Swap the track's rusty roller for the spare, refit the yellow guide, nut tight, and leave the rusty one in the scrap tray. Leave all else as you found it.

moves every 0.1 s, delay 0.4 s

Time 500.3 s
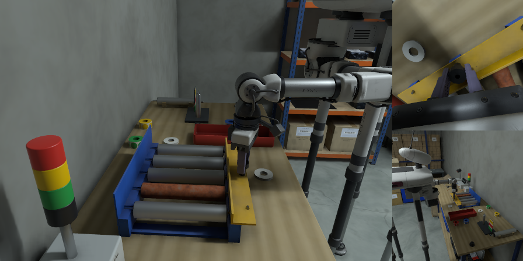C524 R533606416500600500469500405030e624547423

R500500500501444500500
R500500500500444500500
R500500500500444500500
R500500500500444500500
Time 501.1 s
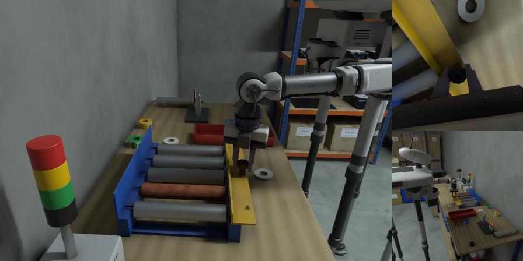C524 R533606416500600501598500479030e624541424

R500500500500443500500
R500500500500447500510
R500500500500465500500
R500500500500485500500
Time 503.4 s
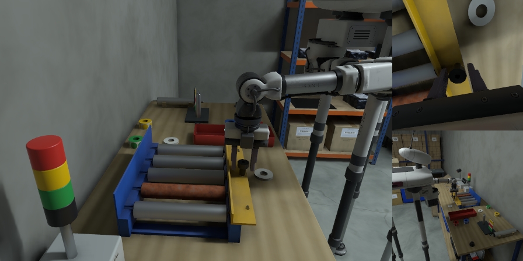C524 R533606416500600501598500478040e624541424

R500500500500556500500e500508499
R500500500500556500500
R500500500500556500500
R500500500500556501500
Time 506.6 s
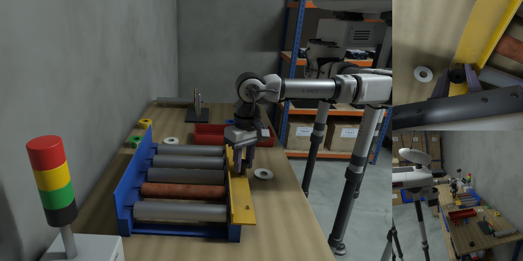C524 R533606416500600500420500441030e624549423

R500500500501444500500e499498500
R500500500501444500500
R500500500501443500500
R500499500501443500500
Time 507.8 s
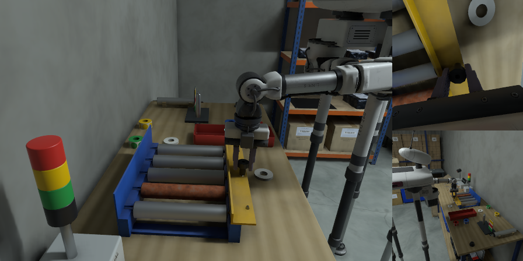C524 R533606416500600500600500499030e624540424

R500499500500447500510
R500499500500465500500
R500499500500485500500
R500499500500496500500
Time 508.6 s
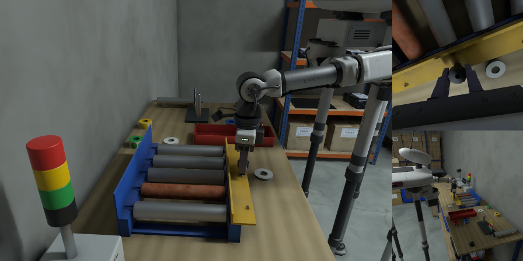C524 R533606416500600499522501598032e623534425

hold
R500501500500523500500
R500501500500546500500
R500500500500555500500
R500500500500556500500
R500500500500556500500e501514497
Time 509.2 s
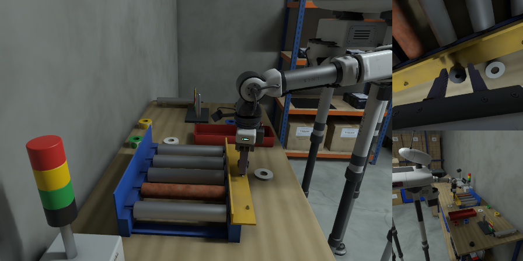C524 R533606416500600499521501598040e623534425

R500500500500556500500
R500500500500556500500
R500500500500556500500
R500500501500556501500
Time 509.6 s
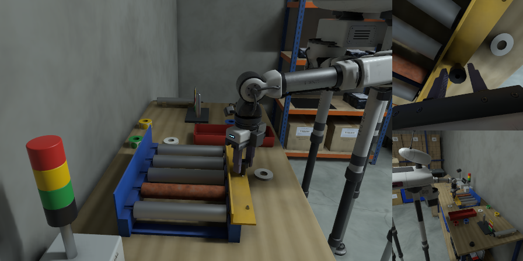C524 R533606416500600500582500558040e624537425

R500500500500556501500
R500501500500556500500
R500501500500556500500
R500500500500556500500
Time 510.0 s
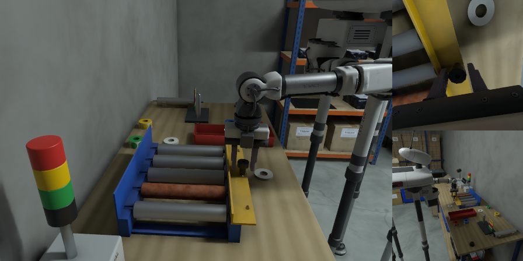C524 R533606416500600500598500478040e624542424

R500499500500556500500
R500500500500556500500
R500501500500556500500
R500501500500556500500
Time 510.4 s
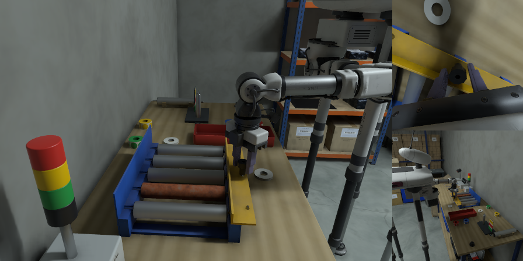C524 R533606416500600501550501413040e624545423

R500500500500557500500
R500500500500557500500
R500500500500556501500
R500500500500556501500e500509499
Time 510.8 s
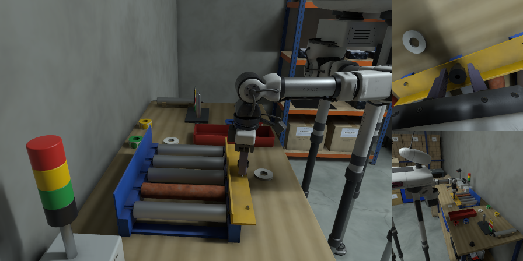C524 R533606416501600500469501405040e624547423

R500500500500556500500
R500501500500556500500
R500500500500556500500
R500500500500556500500
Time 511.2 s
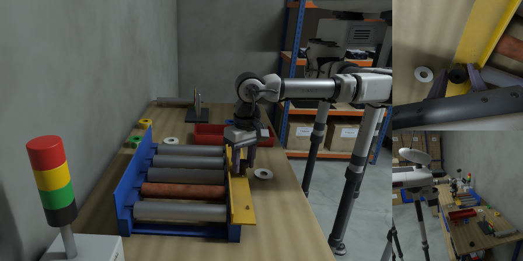C524 R533606416501600500409500459040e624548423

R500500500500556500500
R500500500500556500500
R500500500500553500460
R500500500500535500500
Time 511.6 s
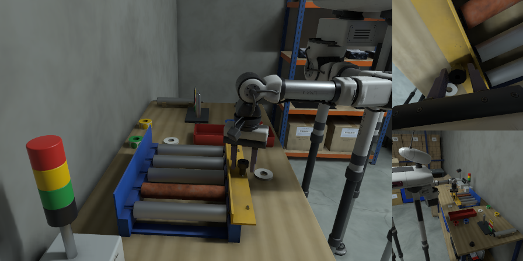C524 R533606416500600500405500530040e624551423

R500500500500511500500
R500500500500481500500
R500500500499458500500
R500500500499448500500
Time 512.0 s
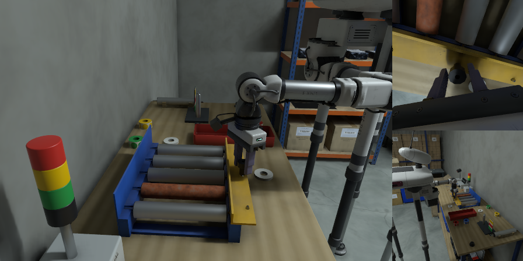C524 R533606416500600500458500591040e624552423

R500500500500446500500e499501500
R500500500500446500500
R500500500500446500500
R500500500500445500500
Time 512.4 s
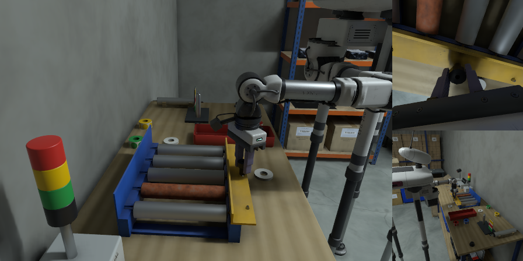C524 R533606416500600499449501586031e624551423

R500500500500445500500
R500500500500446500500
R500500500500446500500
R500500500501446500500
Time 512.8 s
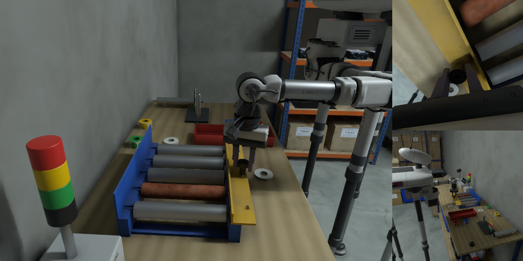C524 R533606416500600499403500524031e624551423

R500500500501446500500
R500500500500446499500
R500499500500449499500
R500495500500468500500
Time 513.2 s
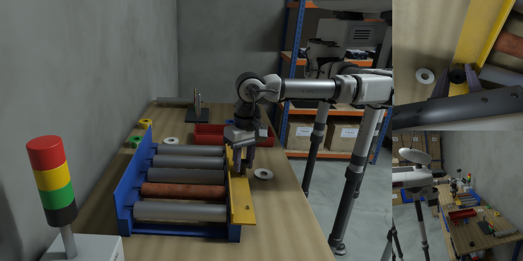C524 R533606416500600500416500446031e624549423

R500492500500488500500
R500494500
hold
hold
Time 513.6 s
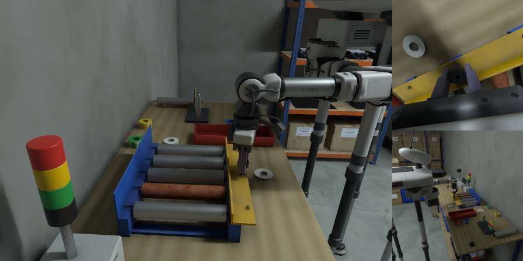C524 R533606416501600501478501402031e623546423

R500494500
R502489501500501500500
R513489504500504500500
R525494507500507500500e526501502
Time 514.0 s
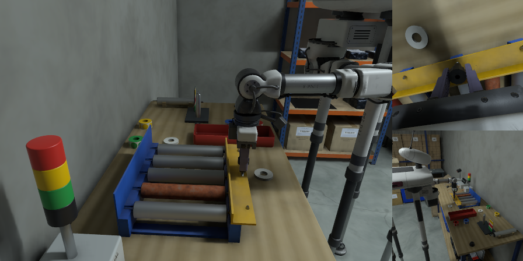C524 R533604416501600501489501401031e623545423

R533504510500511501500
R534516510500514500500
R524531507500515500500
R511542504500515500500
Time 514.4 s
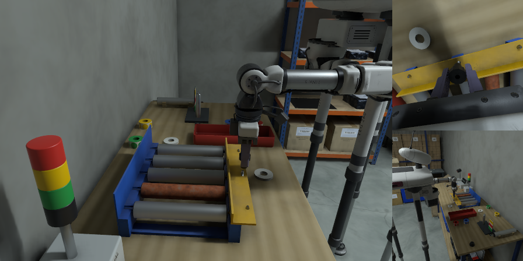C524 R535601417501600501486501401031e626543424

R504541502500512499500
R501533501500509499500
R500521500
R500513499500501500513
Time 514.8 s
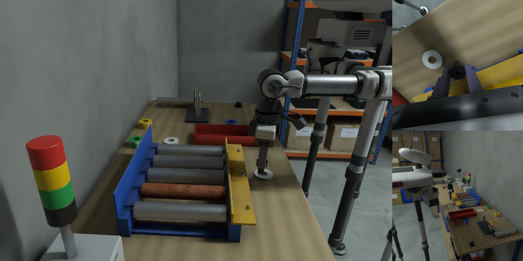C524 R548607421500600500468500405030e639548425

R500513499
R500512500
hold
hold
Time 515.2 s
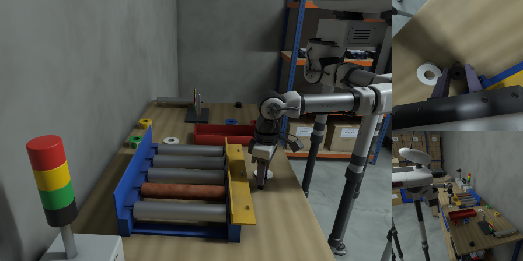C524 R549619421501600500455500411030e639554425

hold
hold
hold
R500490499500507500500
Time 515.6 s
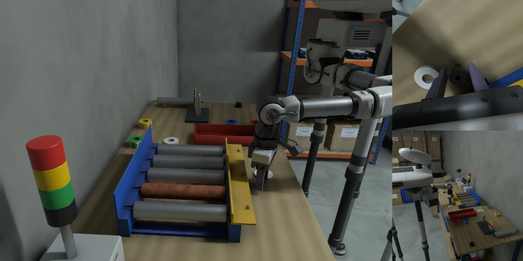C524 R549623421501600500455501411044e639556424

R500480500500513500500
R500475500500517500500
R500475500500519500500
R500474500500519500500
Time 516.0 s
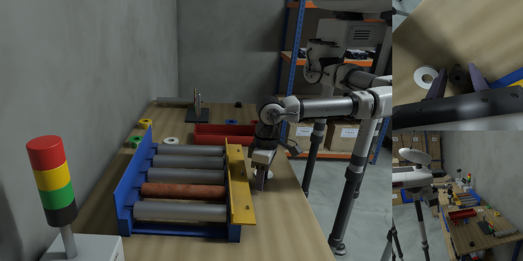C524 R549623421501600500455501411044e639556424

R499474500500519500500
R495478499500519500500
R490483498500519500482
R486488498501519500500
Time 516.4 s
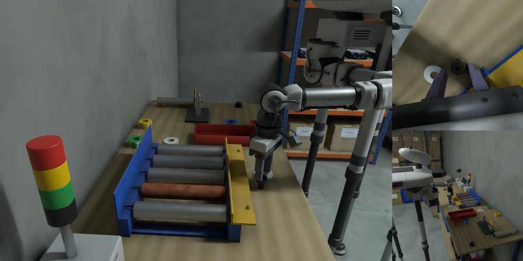C524 R549613421501600500436500424044e639551425

R482492497500519500500
R478496496500519500500
R475498495500519500500
R474499496500519500500
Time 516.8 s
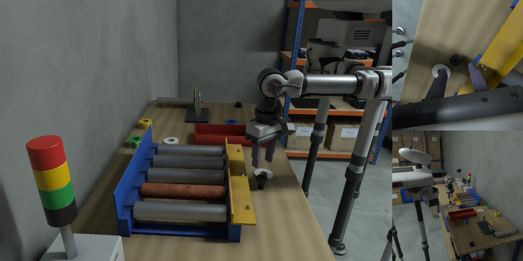C524 R547604421501600500417500445044e637546425

R474500496500519500500
R474501495499518501500
R475503495499518501500
R481512497500514500500
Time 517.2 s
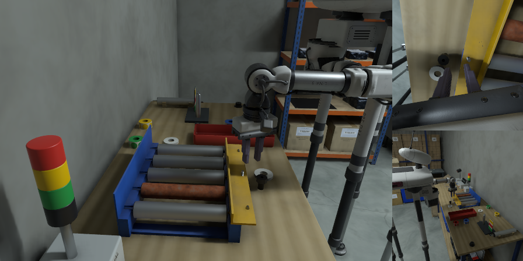C524 R539601419501600500405501467026e628546423

R488519498500509500486
R494517499
R498509500
R500503500
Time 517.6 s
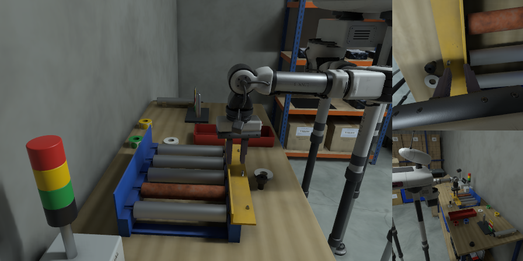C524 R527602417500600499400500498026e617547423

hold
hold
R500500500500500500488
hold
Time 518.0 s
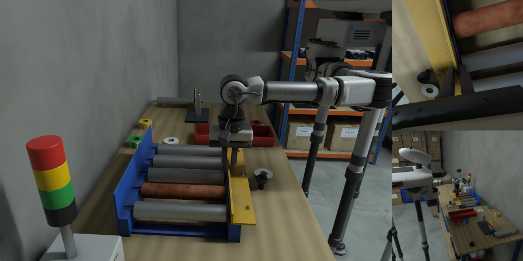C524 R523608417501600500400501507012e614551423

hold
hold
hold
hold
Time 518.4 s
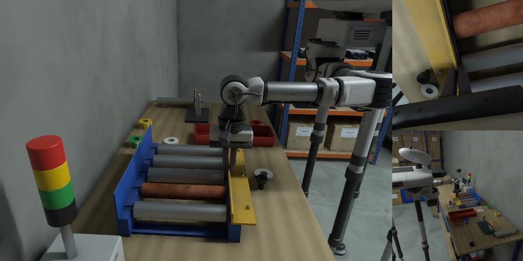C524 R524608417500600499400500506005e614551423

R500496500
R500491500
R500484500
R501479498
R505479487
R509483472500499500500
R513490459
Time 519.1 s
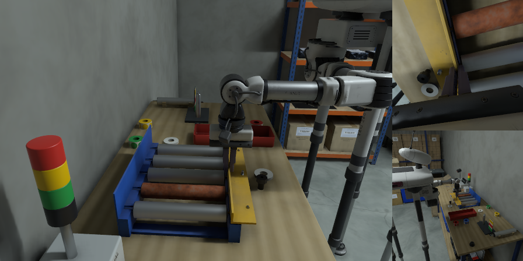C524 R523608417500600500400500506005e614550423

R516496451500498500500
R517500448
R517500448499498499500
R517499448
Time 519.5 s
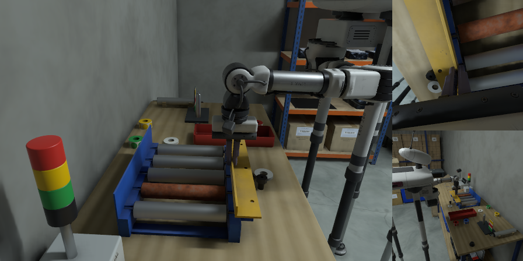C524 R525599411500600500400500506005e615546423

R517499448499498500500
R517502449
R515508452
R510526467499499500500
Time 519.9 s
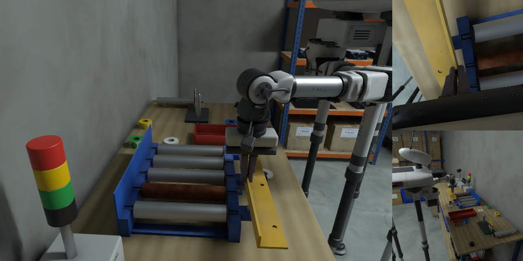C524 R531599392500600500400500504005e616547423

R505542484
R502546494
R500540499500500499500
R499526501
